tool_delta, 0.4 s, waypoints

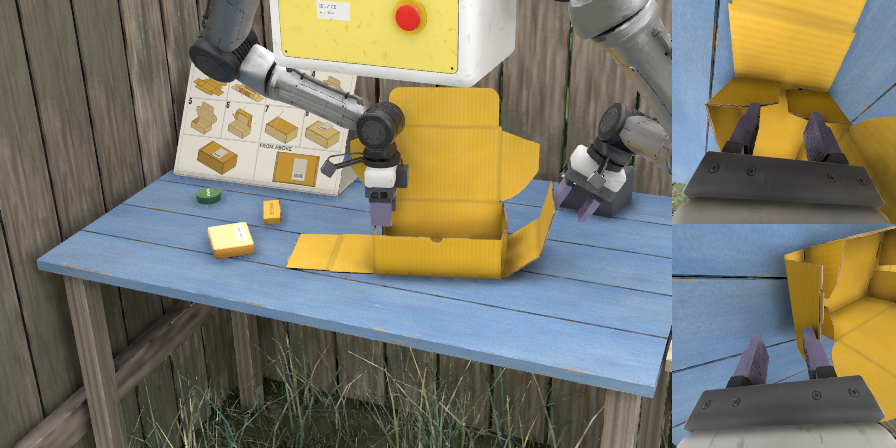R 391 757 1590, -49 87 8, -86 -49 14, 44. L 53 780 1648, 0 100 0, 18 -1 98, 55. Base. Camera 871, -2 44 90, 100 5 0

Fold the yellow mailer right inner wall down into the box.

R501559521499500499536 L502500507500500500501 B500500500
